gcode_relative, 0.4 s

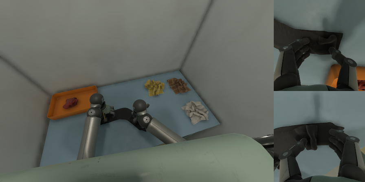R 370 -67 840, 1 -1 -100, -73 -68 0, 63, tips 0 -45 144, 23 36 147, 0 36 147, -23 36 147. L 447 168 839, 0 -1 -100, -17 99 -1, 57, tips 0 37 145, 23 -36 146, 0 -38 147, -23 -36 147. Base. Head -9 54. Camera 125 -11 1565, 57 -9 -81, -15 -99 0

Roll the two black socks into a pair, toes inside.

T1 G91 G1 X0.6 Y0.1 Z9.1 A0.0 B0.0 C0.0 S57.1
T1 M100 (thumb) 0.0 2.5 -0.1
T2 G91 G1 X-0.5 Y0.5 Z9.4 A0.0 B0.0 C0.0 S56.8
